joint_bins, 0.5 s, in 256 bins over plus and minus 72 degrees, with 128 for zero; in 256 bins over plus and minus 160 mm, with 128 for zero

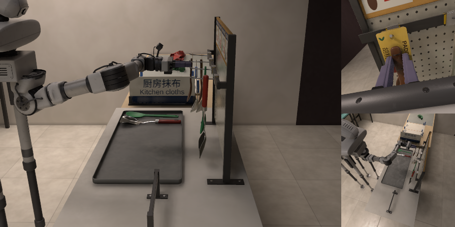R joints 15 106 -92 103 16 -88 -85, 856 300 320, 100 -2 -2, -2 -100 0, 18. Torso joints 619. Base. Camera 841 -1394 686, -4 94 -34, 100 4 -1

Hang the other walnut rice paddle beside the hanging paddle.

127 127 125 124 123 131 130 1 128 128 128 128
